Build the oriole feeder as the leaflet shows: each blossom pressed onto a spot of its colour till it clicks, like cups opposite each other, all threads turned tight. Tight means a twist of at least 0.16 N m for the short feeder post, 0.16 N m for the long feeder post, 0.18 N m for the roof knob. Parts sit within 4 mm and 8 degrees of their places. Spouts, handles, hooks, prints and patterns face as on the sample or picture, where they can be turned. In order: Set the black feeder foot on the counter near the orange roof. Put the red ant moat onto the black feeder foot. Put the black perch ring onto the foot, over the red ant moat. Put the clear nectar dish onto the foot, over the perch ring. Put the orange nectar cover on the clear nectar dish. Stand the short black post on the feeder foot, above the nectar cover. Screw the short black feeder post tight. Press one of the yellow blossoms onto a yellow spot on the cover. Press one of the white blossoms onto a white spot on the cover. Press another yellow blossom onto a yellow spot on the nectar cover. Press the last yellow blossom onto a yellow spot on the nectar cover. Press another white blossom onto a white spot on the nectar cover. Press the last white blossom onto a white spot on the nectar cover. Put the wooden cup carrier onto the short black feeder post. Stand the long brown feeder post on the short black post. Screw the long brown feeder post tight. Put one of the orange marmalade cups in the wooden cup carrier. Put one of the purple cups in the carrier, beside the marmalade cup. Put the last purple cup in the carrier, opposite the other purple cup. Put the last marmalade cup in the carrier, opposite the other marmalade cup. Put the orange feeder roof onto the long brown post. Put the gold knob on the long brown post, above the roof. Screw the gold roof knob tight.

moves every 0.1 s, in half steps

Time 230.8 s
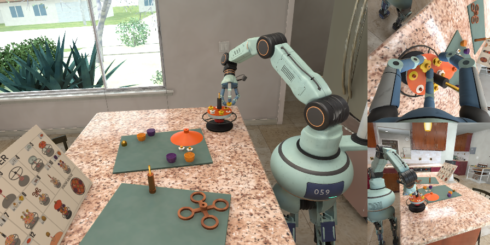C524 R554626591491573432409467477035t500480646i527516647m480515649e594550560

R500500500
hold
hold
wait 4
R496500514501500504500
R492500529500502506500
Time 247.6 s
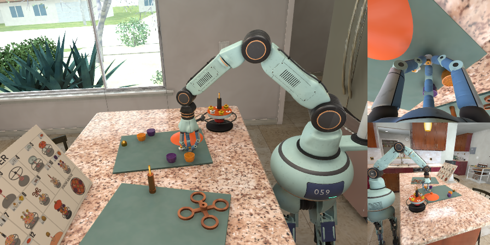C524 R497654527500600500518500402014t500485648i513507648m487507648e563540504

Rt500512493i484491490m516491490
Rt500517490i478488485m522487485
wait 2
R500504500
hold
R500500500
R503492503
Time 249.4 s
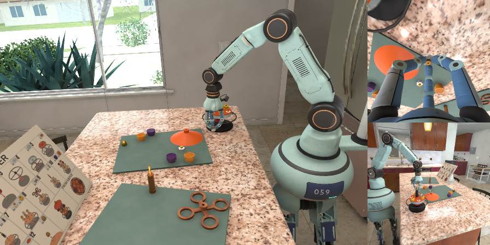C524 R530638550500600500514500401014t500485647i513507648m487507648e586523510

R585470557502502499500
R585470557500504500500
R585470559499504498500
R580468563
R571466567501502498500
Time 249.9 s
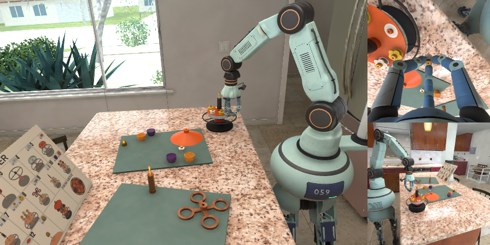C524 R552630566500600500512500401014t500485647i513507648m487507648e600518513

R547466570501504498500
R510468566
R478476560
R455486554502502499500
R457500539
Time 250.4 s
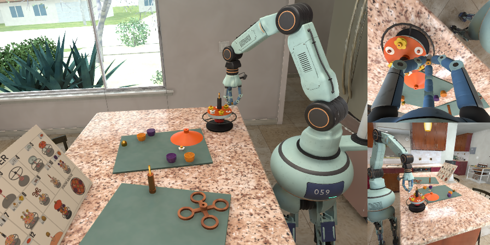C524 R554622583500600500509500400014t500485647i513507648m487507648e600521521

R474516520
R490520507
R496510501
hold
hold
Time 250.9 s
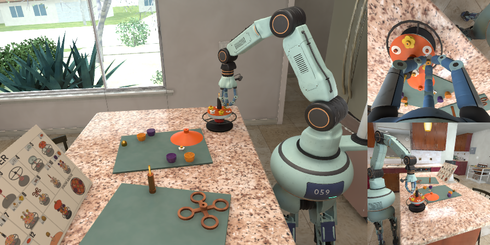C524 R550625586500600501509501400014t500485647i513507648m487507648e597523524

R500500500
hold
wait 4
R504508507496500501500
R510518514494500500500
R508522512
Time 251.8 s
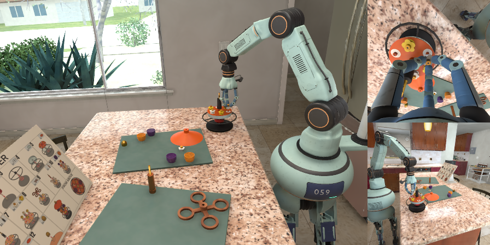C524 R551628588500600498509498400014t500485647i513507648m487507648e596524527

R504520505498500501500
R500516500
R500510500
R500506500
hold
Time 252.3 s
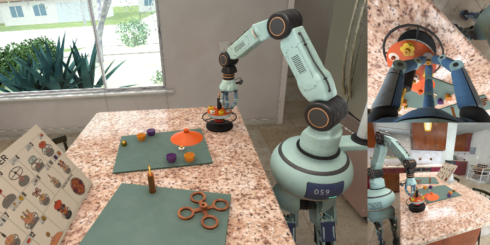C524 R551631588500600497509497400014t500485647i513507648m487507648e595525528

hold
hold
R500504500
R500510500
R500512500
R500514500
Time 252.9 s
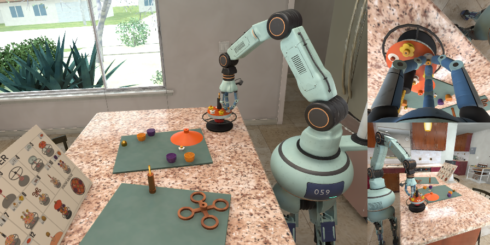C524 R551632588500600498509498400014t500485647i513507647m487507648e595525529

R502518499
R500522500
R500524500
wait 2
R500516500
R500510500
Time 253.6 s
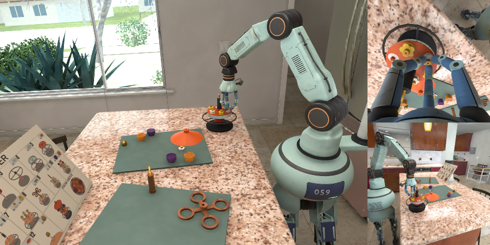C524 R551632588500600498509498400014t500485647i514507647m487507647e595526529

R500504500
R500498500
R500496500
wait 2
R502498499500502500500t500515492i480489487m519489487
Rt500506496i491495493m509495493
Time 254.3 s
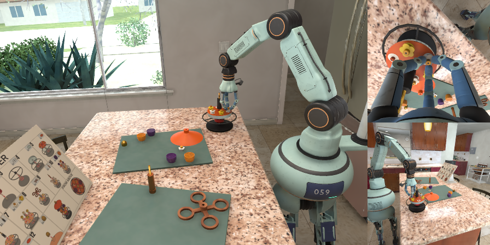C524 R551632588500600497508497400014t500485647i514507647m487507647e595525529

R500498500500500500500t500495499i503502498m496502498
R500498500500498500500t500491500i507505499m492505499
Rt500490501i508506500m490506500
R500498500t500494501i506504501m493504501
R500496500m497501501
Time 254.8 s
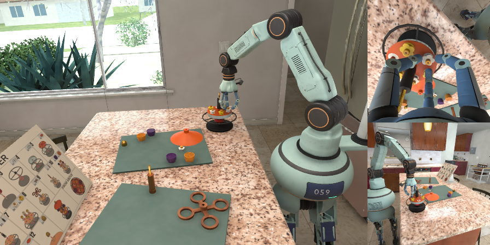C524 R551631588500600497509497400032t500475647i521512646m479512646e595525529

R500492500
R502482499
R505470496m501500500
R521464488500496500500
R540466478500492500500
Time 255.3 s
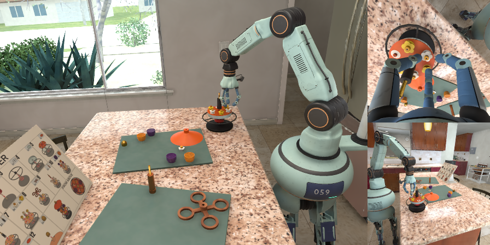C524 R553625587500600497510498401033t500475647i521512646m479512647e598523526

R549482467500488500500
R544502458500484500500
R508514448500480500500
R467518441499480498500
R431520439501478498500
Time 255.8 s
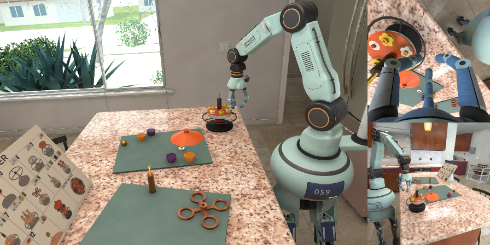C524 R558625574500600498526498403033t500475647i521512646m479512647e603518517

R412520440500480500500
R407518443501480502500
R408516445501480502500
R403516444500480500500
R405518444500482500500
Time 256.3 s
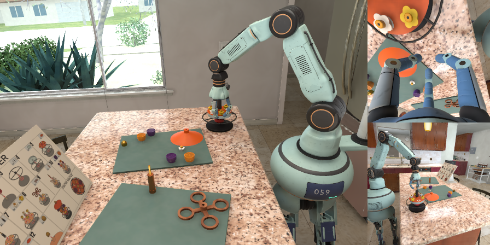C524 R533630559501600499544499410033t500475647i521512646m479512647e590522513

R405518444499482502500
R405518444499480502500
R405518444501480502500
R405518444501482502500
R408518445501482502500
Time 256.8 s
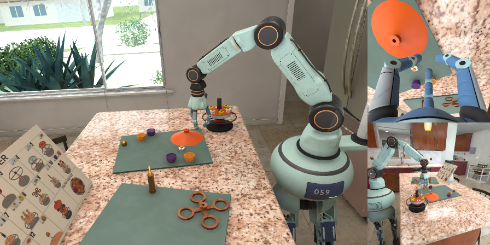C524 R507635543501600500559499419033t500475647i521512646m479512647e574531509

R412520448500482500500
R420526452498484501500
R433530461499486502500
R456532477501490502500
R480532489
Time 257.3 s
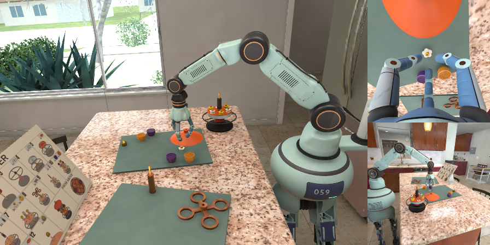C524 R488642531502600500570499429033t500475647i521512646m479512647e561542506

R495520497
R500506500
hold
hold
R500500500
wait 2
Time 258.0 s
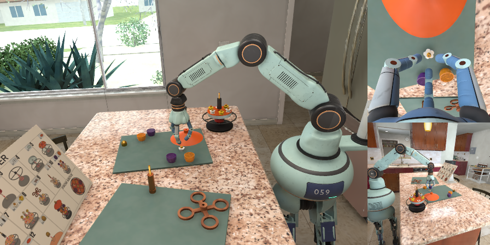C524 R487645531501600500570499429033t500475647i521512646m479512647e560543506

R500510500
R499522498
R499532498501500502500
R499538498
R500532500
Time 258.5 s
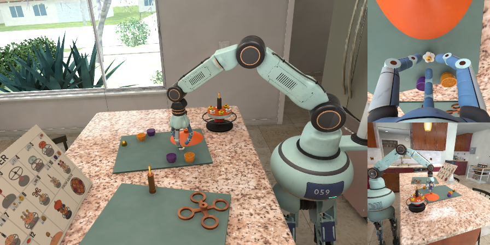C524 R487651531500600500570500429033t500475647i521512646m479512647e558546506

R500522500
R500510500
R500504500
hold
hold
Rt500505500i497498500m505497500
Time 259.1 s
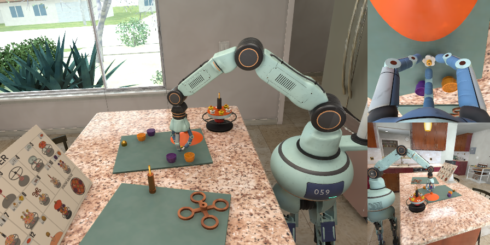C524 R487654531500600500570500429033t500475647i521512646m479512647e557547507

hold
Rt500505500i496498500m505497500
Rt500505500i496498500m505497500
Rt500505500i496498500m505497500
Rt500505500i496498500m505497500
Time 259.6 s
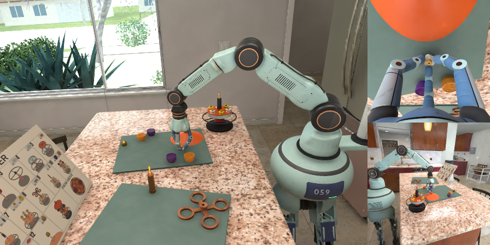C524 R487654531500600500570500429018t500484647i516510647m486508647e557547507

Rt500505500i496497500m501500499
Rt500505500i496497500
Rt500503499i497498498m505497498
Rt500508495i489493494m513492494
Rt500514491i482489488m519488488
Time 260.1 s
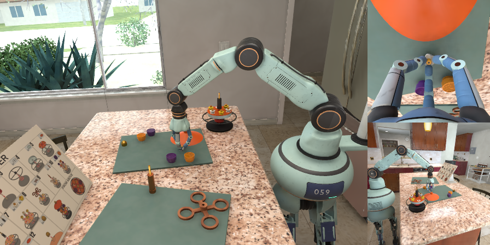C524 R487654531500600500570500429014t500486647i515509647m488507647e557547506

Rt500516491i479488487m521488486
Ri479488487
R500504500m522489486
hold
R500502500
R500496500
R500484500
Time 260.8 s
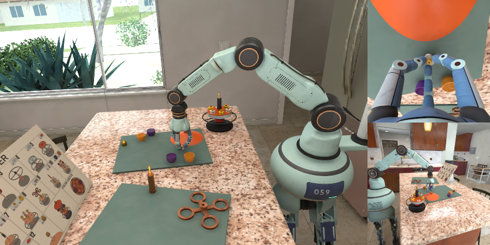C524 R487654531500600500570500429014t500487646i516508647m487506647e557547506

R501466502t500511494i484492491m516492490
R508440512500502500500m516492491
R520422526500508500500
R534418546500514500500t500511495
R545428564499516498500i483491491m517491490
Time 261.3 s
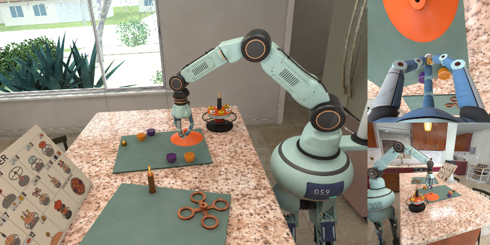C524 R491637536500600500566500425014t500487646i516508647m488506647e565539508

R550438575499518498500t500511494
R554446580500522500500t500513493i481490489m519490488
R556450582500522500500t500515492i479489487m521489486
R558452581500522500500t500511495i484492491m516492491
R558452581501522498500
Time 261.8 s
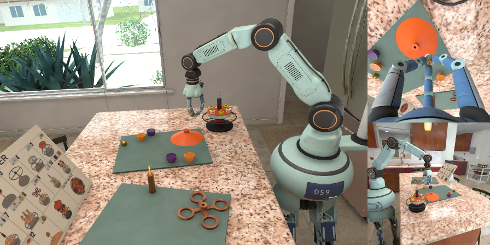C524 R506622558499600499550500413014t500487646i516508647m488506647e576531515

R556452580501522498500t500511494i483491490m517491490
R556452582500524500500t500513493i481490489m519490488
R556452582500522500500t500511494i483491490m517491489
R558452581501522498500t500510495i484492491m516491491
R556452582501522498500t500512494i482491490m518490489
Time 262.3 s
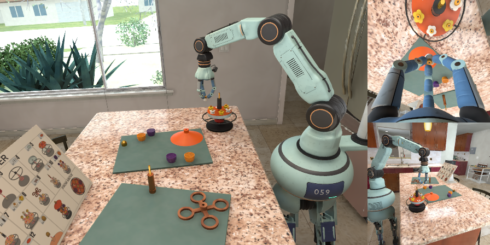C524 R522609580500600500530500405014t500487646i516508647m488506647e585529524

R556458580500522500500t500511494i483491490m517491489
R555468578500522500500
R549494571502520499500t500510495i484492491m516492491
R540524559502516499500
R528552540499510498500
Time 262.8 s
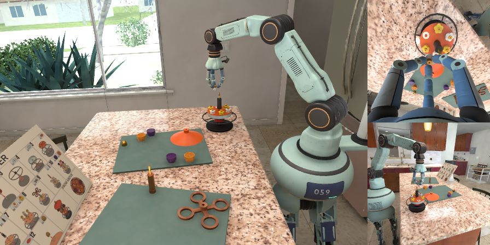C524 R536605600500600500511500401014t500487646i516508647m488506647e590531534

R514566521499506498500
R505572509
R501570502
R499560498
R499544498
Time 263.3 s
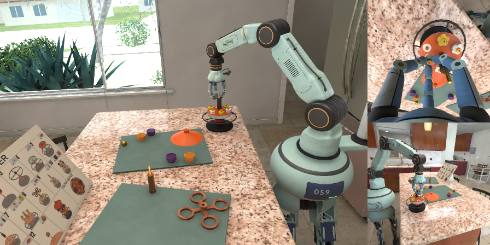C524 R538623603501600499509499400014t500487646i516508647m488506647e588534538

R500524500
hold
hold
hold
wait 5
R504508507496500501500
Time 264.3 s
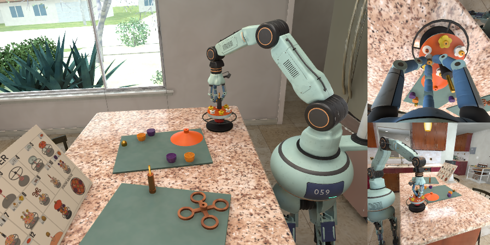C524 R538626603501600500509500400014t500487646i516508647m488506647e587535538

R506514515494500500500
R506518515494500500500
R502520508
R501516502
R500510500
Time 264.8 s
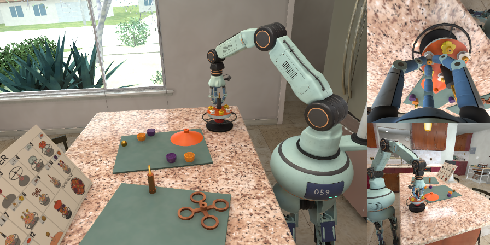C524 R539630606500600496509496400014t500487646i516508647m488506647e586538542

R500506500
hold
hold
hold
R500504500
R500510500
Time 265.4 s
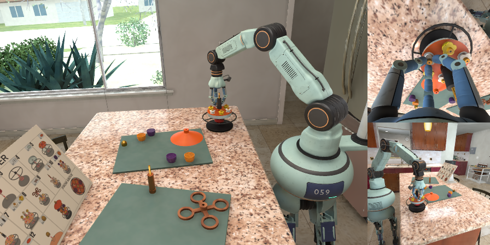C524 R539631606500600496509496400014t500487646i516508647m488506647e586539543

R500512500
R500514500t500511494i483491490m517491489
R500518500t500513493i481490489m519490488
R500522500t500514492i479489487m521489486
R500524500t500515492m522488486
hold
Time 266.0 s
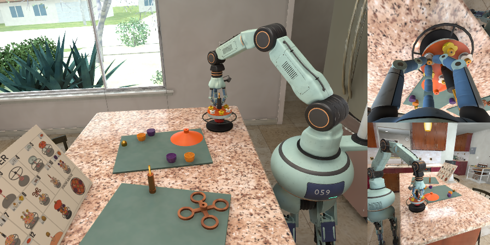C524 R538632606500600496509496400014t500487646i516508647m488506647e586539543

hold
R500516500
R500510500
R500504500
R500498500
R500496500
Rt500513493i481490489m519490488
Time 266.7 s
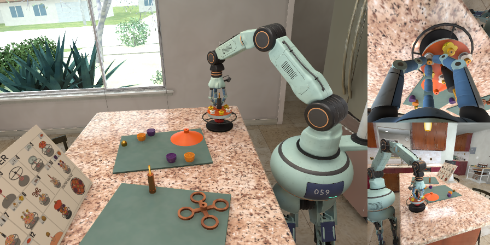C524 R538632606500600496509496400014t500487646i516508647m488506647e586539543

Rt500514493i479489488m521489487
Rt500515492i478488487m522488486
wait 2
R500498500t500513493i481490488m519490487
Rt500504497i490495494m509496494
Rt500493500i501502498m496503498
Rt500489501i505504500m491506500
Rt500488501i506505500m490507500
Rt500494501i505503501m493504501
R500498500i502501500
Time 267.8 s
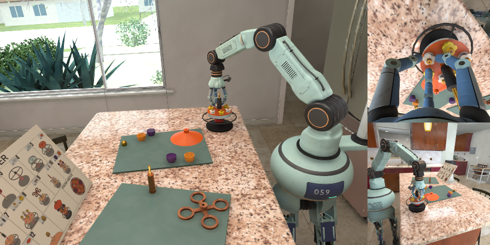C524 R538631606500600496509496400033t500475646i521512646m479512646e586539543

R500492500
R502482499
R502470499
R500444500
R499418498
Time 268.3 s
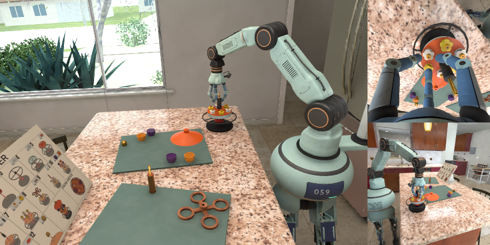C524 R539624606500600496509496400033t500475647i521512646m479512646e587537541

R499404490
R496402480500498500500
R492422457500496500500
R487444431500494500500
R483478411500494500500
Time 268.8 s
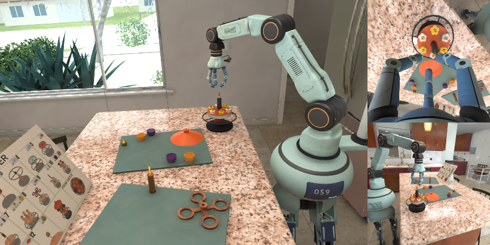C524 R537601596500600496511496401033t500475647i521512646m479512646e591529532

R480502402500492500500
R479516398500492500500
R479522398500492500500
R481526397500492500500
R481526397498492501500
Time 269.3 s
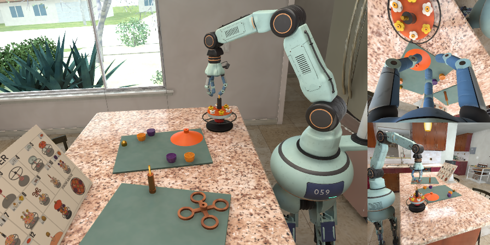C524 R532605569500600498519498402033t500475647i521512646m479512646e594521514

R481524397498492501500
R481524397500492500500
R482524399500492500500
R479524398500492500500
R479524398500494500500
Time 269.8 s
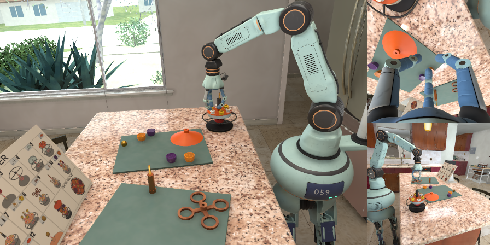C524 R527612541501600498526498403033t500475647i521512646m479512646e596518501

R481524397498492501500
R480524400498492501500
R480524400498492501500
R482524399500492500500
R481524397501492502500
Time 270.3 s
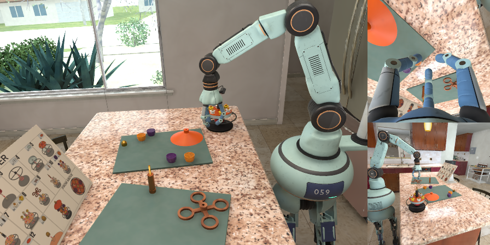C524 R522619513501600499533499406033t500475647i521512646m479512646e595517491

R481524397499492502500
R479526398498492501500
R479526398498494501500
R479524398500494500500
R482524399500492500500
